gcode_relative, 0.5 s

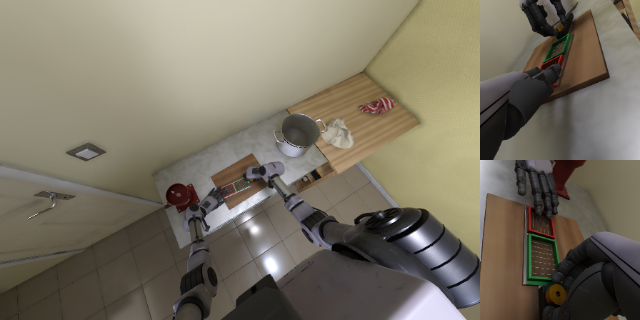R 378 -221 51, 1 -1 -100, 62 79 0, 31, tips 15 24 124, 23 70 126, 5 69 125, -11 40 65, -27 37 59. L 373 44 -8, 7 -14 -99, -37 92 -15, 29, tips 55 -104 74, 30 -143 97, 5 -153 102, -20 -144 97, -44 -120 88. Base. Head -32 69. Camera 208 -30 1006, 31 -19 -93, -53 -85 0

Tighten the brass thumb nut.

T1 G91 G1 X0.2 Y-0.5 Z-0.1 A-0.1 B-0.1 C56.2 S31.1
T1 M100 (index) -0.2 -1.0 0.2
T1 M100 (little) 0.3 -0.2 1.2
T2 G91 G1 X0.0 Y0.0 Z0.0 A0.0 B0.0 C0.0 S14.0
